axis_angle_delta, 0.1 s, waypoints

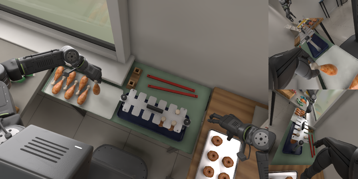R 410 -377 1033, 0 0 -100, 50 86 0, 81, tips 13 -11 103, 20 88 105, 5 90 105, -9 34 55, -18 33 50. L 451 214 906, 0 -1 -100, 0 100 -1, 9, tips 13 -24 104, 13 -55 105, 6 -37 56, -8 -35 50, -18 -34 45. Base. Camera 159 -131 1839, 32 15 -93, 38 -92 -2

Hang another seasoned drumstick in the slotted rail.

right position: 0.0 -0.1 0.0; rotation: -0.04 0.82 -0.57 0.3; gripper: 8.0; thumb: 0.0 0.0 0.0; index: 0.1 0.1 -0.1; middle: 0.0 0.0 0.0; ring: 0.0 0.0 0.0; little: 0.1 0.0 -0.1
left position: 4.2 -10.2 3.0; rotation: 1.00 -0.07 0.00 4.6; gripper: 0.0; thumb: 0.0 -0.8 -0.2; index: 0.1 0.7 -0.2; middle: 0.0 0.0 0.0; ring: 0.0 0.0 0.0; little: 0.0 0.0 0.0
base: 0.0 -0.1 0.0
